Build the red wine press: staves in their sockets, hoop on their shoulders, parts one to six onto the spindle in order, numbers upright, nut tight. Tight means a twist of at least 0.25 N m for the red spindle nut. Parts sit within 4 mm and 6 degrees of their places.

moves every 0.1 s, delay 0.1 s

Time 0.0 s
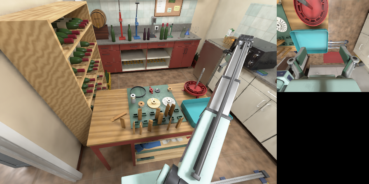C543 R670620434500600500599500516096e656570415

hold
B500498501
B500492504
B500484509
B500476513
B499468517
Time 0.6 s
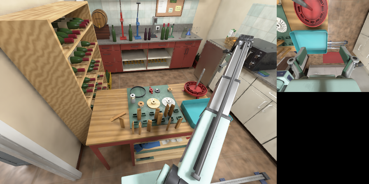C543 R670620434500600500599500516096e655570414

B498461521
B498454525
B497448528
B495442531
B494438534
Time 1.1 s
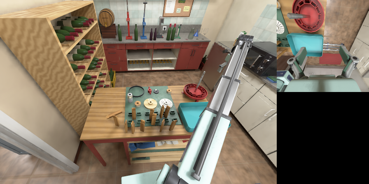C543 R670620434500600500599500516096e655570414

B492434536
B489432537
B487430538
B486429539
B483429539
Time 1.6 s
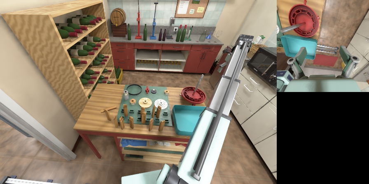C543 R670620434500600500599500516096e654570414

B481431538
B480434537
B479438535
B479442533
B479446531
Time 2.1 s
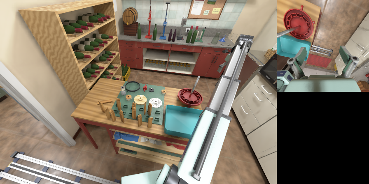C543 R670620435500600500599500516096e654570415

B480452529
B481458525
B483465521
B486472517
B489479513
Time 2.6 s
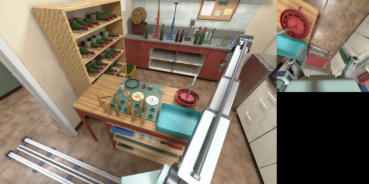C543 R670620435500600500599500516096e655570415

B492485509
B496492505
hold
hold
hold
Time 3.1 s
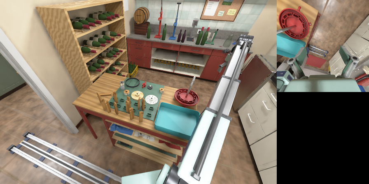C543 R670620434500600500599500516096e656570415

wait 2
R500499500
R498493500
R494487500500499500500
R482486501499497500500
R467491503497494499500
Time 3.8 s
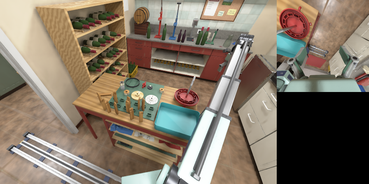C543 R669618434500600500599500516096e655568415

R448501504496491499500
R434509505495489499500
R426514505494488499500
R422515506494487498500
R421516506494487498500
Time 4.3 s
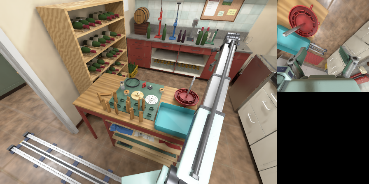C543 R651618436501600496596500527096e635569419

R421516506495487498460
R421516506494487498460
R421516506494487498460
R421516505494486498460
R422516505495486497473
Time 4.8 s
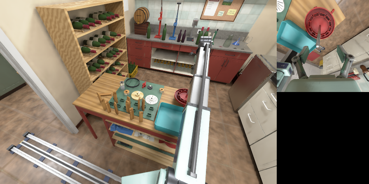C543 R614625438507599487589500546073e602576424

R422516506495487497500
R421516506495487497500
R421516506495487497500
R421516506496487497500
R422516506496487496500
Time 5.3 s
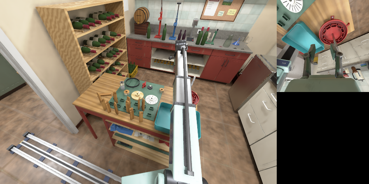C543 R581632441515597481578500563047e568583427

R422516506496487496500
R421516506496487496500
R421516506496487496500
R421516506496487496500
R422516507496487496500
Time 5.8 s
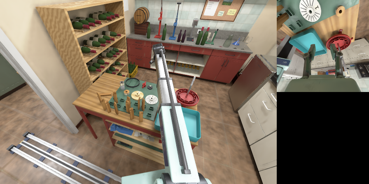C543 R551638443524595479566500575047e534590430

R422516507496487496500
R422516507497486495500
R421516506497486495500
R421515506497487495500
R421516506497487495500
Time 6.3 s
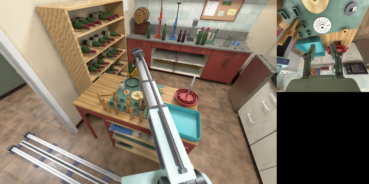C543 R518645446535592480549500587047e499598433

R422516507498487495500
R422516506498487495500
R422516506498487495500
R421516507498487495500
R421516507499487494500
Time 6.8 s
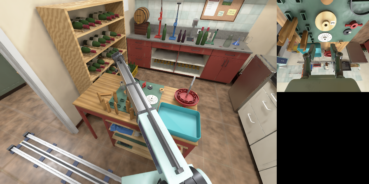C543 R481653448546587485530500595047e464606434

R421516507499487494500
R421516507499486494500
R421515507499486495500
R422516507500487495500
R422520506500487495500
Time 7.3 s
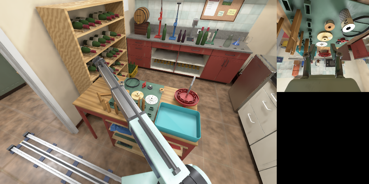C543 R447659451556582494510500599047e429614434

R425524507500487494500
R431535506500488495500
R440547505500490496500
R455557504500493497500
R470559503500495498500
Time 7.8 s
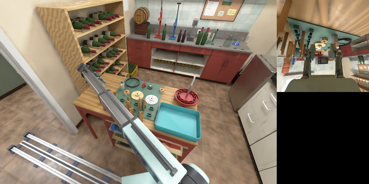C543 R417672454563578504493500600047e397627432

R485550502
R494536500
R498520499
hold
hold
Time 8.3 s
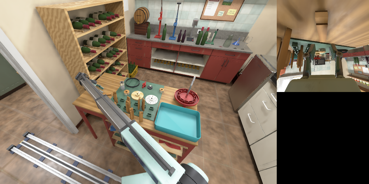C543 R409691454564576507488501599047e389645431

hold
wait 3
R500505501
R501511501
R501519500
R501524500500501500500
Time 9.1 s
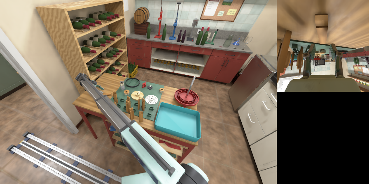C543 R409692454564577507488501599047e389647432

R500523500
R500519500
R500513500
R500508500
R500505500
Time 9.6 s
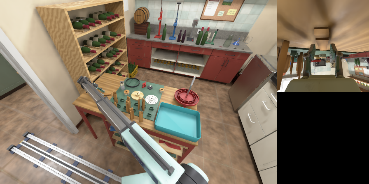C543 R409701454564577507489501599047e389654432

hold
R500501500500500500460
R500500500500500500460
R500500500500500500460
R500500500500500500471
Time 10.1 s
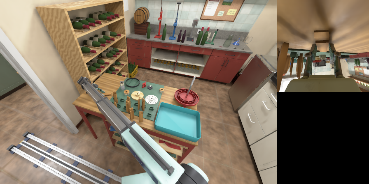C543 R409702455564577507489501599039e389655432

hold
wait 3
R500492500
R500483500
R501468500
R503456500
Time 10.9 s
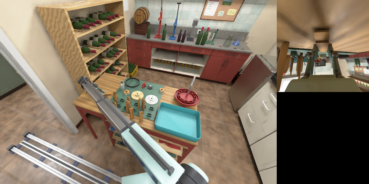C543 R409700454564577507489501599029e389654432

R510448499501500502500
R520447497501500504500
R537451496502501507500
R552458495503502509500
R565465493504502512500
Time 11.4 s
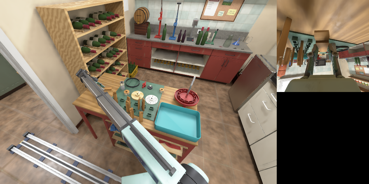C543 R415680454561579507489499599029e396634430

R571471492504502513500
R575475491504502514500
R576477491504503514500
R576479490504503514500
R576481488504503515500
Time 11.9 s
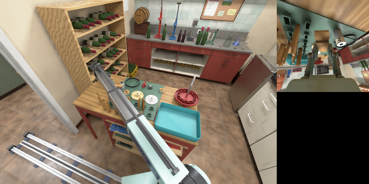C543 R444668451545589510494492599029e432618424

R577485486504503515500
R577488484503503515500
R577490483503503515500
R577493482503503515500
R577496481503503515500
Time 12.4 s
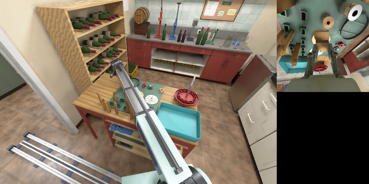C543 R477661445524596513501486599029e473609415

R577498479503503515500
R577499478503503515500
R577500478503503515500
R576500478502503515500
R576500478502503515500
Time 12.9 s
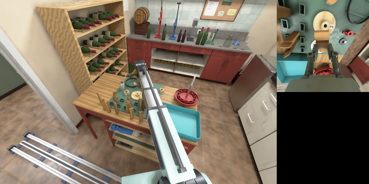C543 R510660437503599517508483598029e513607403

R576500478502503515500
R577500478502503515500
R577500478501503515500
R577500478501503515500
R576499478501503515500
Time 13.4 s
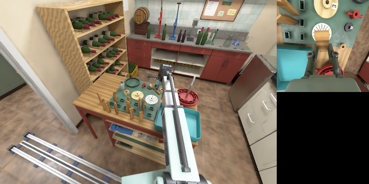C543 R542660427481596520517483597029e551609391

R576499478501503515500
R576500478501503516500
R577500478500503516500
R577500478500503516500
R577499478500503515500
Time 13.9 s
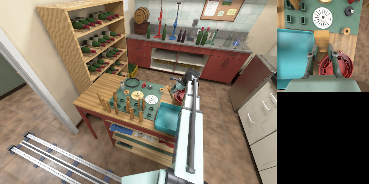C543 R575660418460589523525487596029e588612382

R576499478500503515500
R577499479500502515500
R577500484500502516500
R576500492500502515500
R569502506499502514500
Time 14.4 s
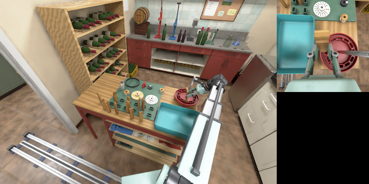C543 R607659410442577525531493595029e626617376

R560503520499501512500
R548503533499501509500
R537504539500501507500
R525503536500501505500
R516503528
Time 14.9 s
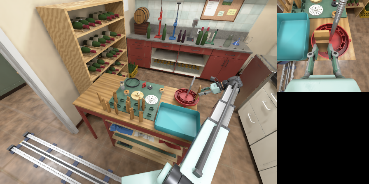C543 R632660418430566525533499594029e655623385

R508501517
hold
hold
hold
hold
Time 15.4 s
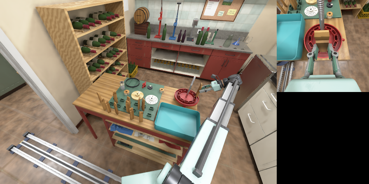C543 R636661425428565526534500594029e660624392

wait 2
R499504500
R498509500
R498515500
R498518500
R499520500
R500519500
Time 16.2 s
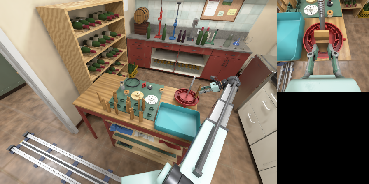C543 R636665425428565526534500594029e660628392

R499516501
R499511501
R499506500
R499503500
hold
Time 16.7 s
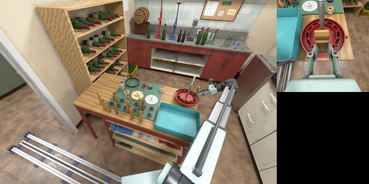C543 R636671425429565526534500594029e660633392

hold
R499501500500500501515
hold
hold
hold
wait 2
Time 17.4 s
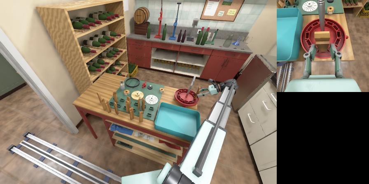C543 R635672425428564526534500594044e660634392

R500496501
R500488500
R500474500
R500456500
R499443499
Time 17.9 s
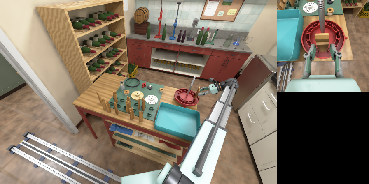C543 R635668425428564526534500594044e660631392

R496436498500501500500
R486445494499504498500
R471461489498509497500
R453481484497514495500
R438496481497518493500
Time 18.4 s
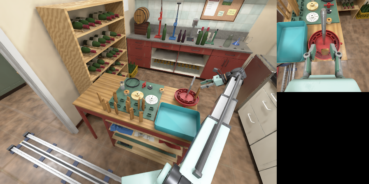C543 R631645424430566528538500593044e655610389

R428504481496521492500
R423507483495522492500
R422508485494523492484
R423508486494523493500
R422508487494523493500
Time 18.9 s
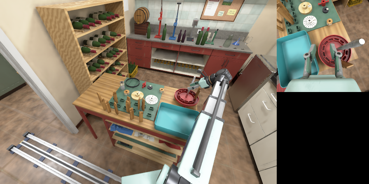C543 R602646417449575541563501578043e618606373

R422508488493523494500
R422508489493523494500
R422508490492522495500
R422508491492522495500
R422508491491523496500
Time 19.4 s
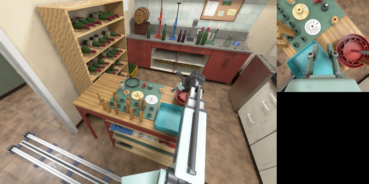C543 R569649411472584546585500552028e577606362

R421508491491523497500
R421507491491523498500
R421508492491523498500
R421508493491523499500
R420508493490523500500
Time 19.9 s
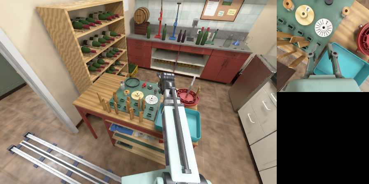C543 R536653408491591541598500521028e540606360

R420508493490523500500
R420508493490523501500
R420508493490523502500
R420508493490523503500
R420508494490523503500
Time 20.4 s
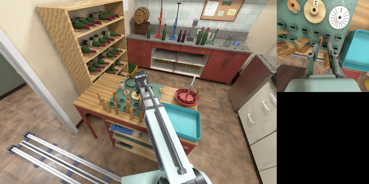C543 R505656405503596529600500491028e507606365

R419508494491522503500
R419508495491522504500
R419508494491523505500
R419508495491523506500
R422507495491522506500
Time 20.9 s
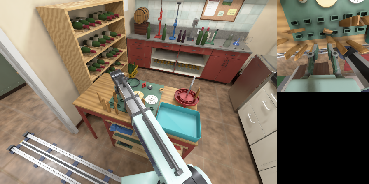C543 R467660402506599513590500456028e476607373

R427507496492520506500
R439506496494517505500
R456504497496513504500
R474502498497508503500
R487501499
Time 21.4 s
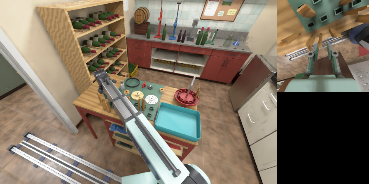C543 R439662400502600502574500433028e452608379

hold
hold
hold
hold
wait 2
R501505500
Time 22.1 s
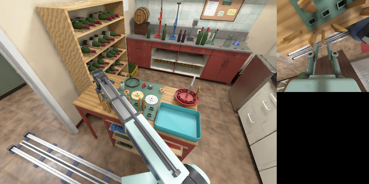C543 R435663400500600500572500430028e450609380

R502513499500499500500
R502526499500498500500
R502535499
R501539500
R500536500
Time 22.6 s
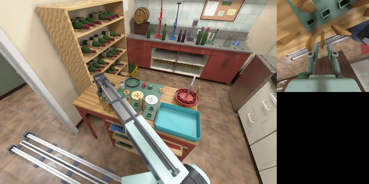C543 R436671399500600500573500432028e451615379

R500529500
R500521500
R500514500
R500508500
R500504500
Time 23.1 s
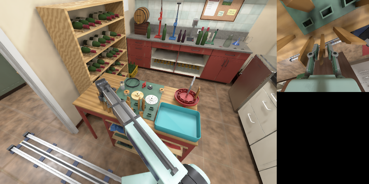C543 R436682399500600500573500432028e451625379

hold
hold
R500500500500499500472
hold
hold
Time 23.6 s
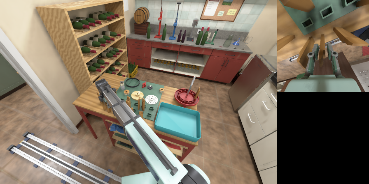C543 R436683399500600500573500432027e451626379

hold
hold
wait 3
R500493500
R500483500
R500464500
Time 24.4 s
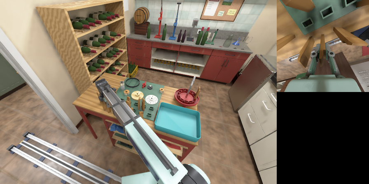C543 R436682399500600500574500432013e451625379

R501448500
R505434501
R511427502500501500500
R523427505
R536433508
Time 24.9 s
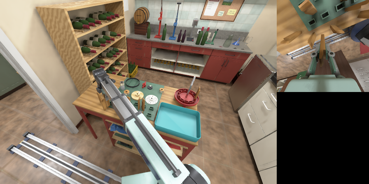C543 R438661400500600500573500432013e452607379

R552447511500501500500
R565461513
R574477514500501499500
R578489515500502499500
R579498514
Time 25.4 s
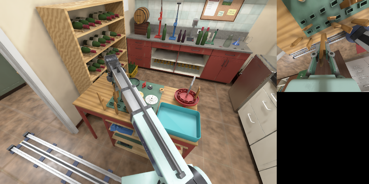C543 R459639404499600500573501431013e471588383

R579502514
R580503513500501499500
R580503512500502499500
R580503511
R580503510
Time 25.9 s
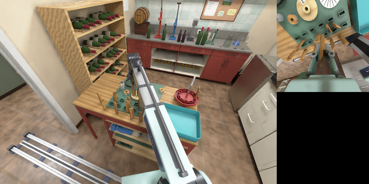C543 R496639411500600500571500429013e500589387

R580504510500501500500
R580504510500502500500
R580504509
R581503508500502499500
R581503507
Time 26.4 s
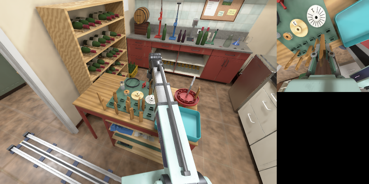C543 R530641415499600500569501428013e529590391

R581503506500501499500
R580503506500501499500
R580503505500502499500
R580503504
R581504503500502499500
